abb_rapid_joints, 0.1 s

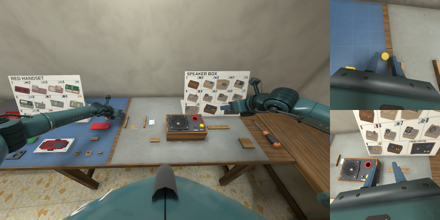R joints 55 76 -59 120 -122 52 35, 509 -299 213, 67 20 -71, 26 -96 -2, 40. L joints 69 44 -98 65 -109 24 21, 654 310 25, 62 -16 -77, -23 -97 1, 34. Torso joints 433. Base. Head 0 43. Camera 112 0 564, 73 0 -68, 0 -100 0
T_ROB_R: MoveAbsJ [54.8,75.6,-59.4,119.7,-121.7,51.7,34.8], vmax, fine, tool0;
T_ROB_R: g_MoveTo 39.8;
T_ROB_L: MoveAbsJ [69.5,43.9,-98.5,65.0,-108.7,24.2,20.9], vmax, fine, tool0;
T_ROB_L: g_MoveTo 33.6;
Set_torso [433.3];
Set_base [0.0,0.0,0.0];
Set_head [0.1,43.0];

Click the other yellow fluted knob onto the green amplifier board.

T_ROB_R: MoveAbsJ [54.8,75.6,-59.4,119.8,-121.7,51.7,34.8], vmax, fine, tool0;
T_ROB_L: MoveAbsJ [69.0,42.6,-98.4,62.9,-107.5,23.6,19.5], vmax, fine, tool0;
